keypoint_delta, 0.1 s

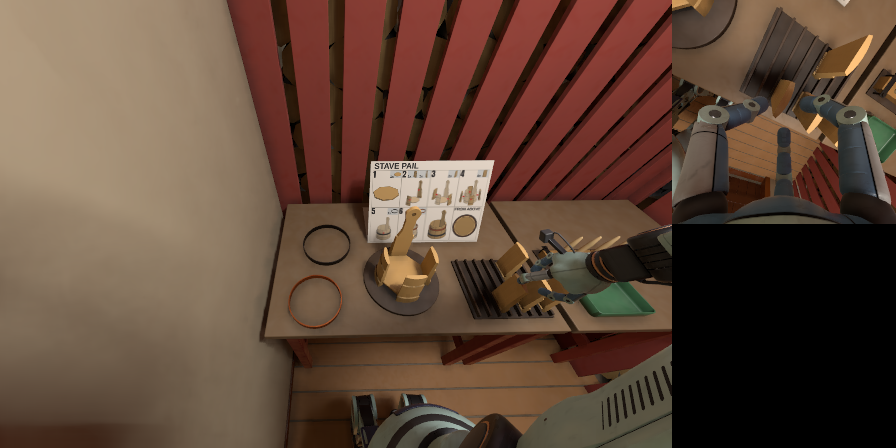R 498 518 261, -3 95 30, 100 2 3, 42, tips 0 -29 147, 25 15 147, -25 15 147. Base. Camera 700, 0 76 65, 100 0 0

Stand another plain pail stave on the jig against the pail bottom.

R505504503498500500507499500t500500500i500500500m500500500 B500500500
